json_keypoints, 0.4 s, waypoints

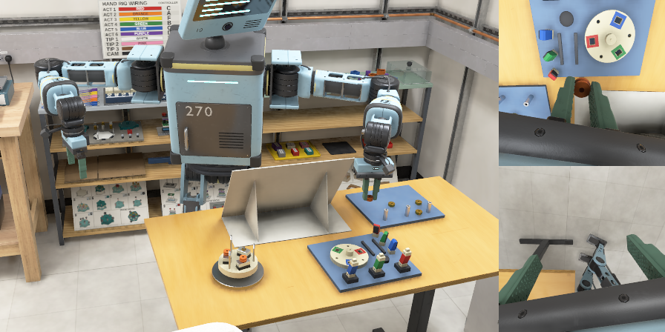R 304 -431 225, 0 -1 -100, -81 -58 1, 110. L 397 515 214, 1 1 -100, 11 -99 -1, 20. Base. Camera 1931 187 1074, -89 -3 -45, -4 100 2
{"right": {"points": [304.2, -429.3, 344.7, 357.0, -393.1, 224.2, 251.4, -468.9, 225.3]}, "left": {"points": [396.6, 514.5, 334.5, 399.5, 495.7, 214.4, 395.0, 535.0, 214.6]}, "base": [0.0, 0.0, 0.000]}

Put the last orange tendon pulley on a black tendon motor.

{"right": {"points": [304.1, -429.5, 344.8, 357.0, -393.2, 224.3, 251.4, -469.0, 225.3]}, "left": {"points": [447.7, 379.8, 325.3, 450.5, 365.5, 205.2, 447.1, 395.1, 205.3]}, "base": [0.1, 0.0, 0.000]}
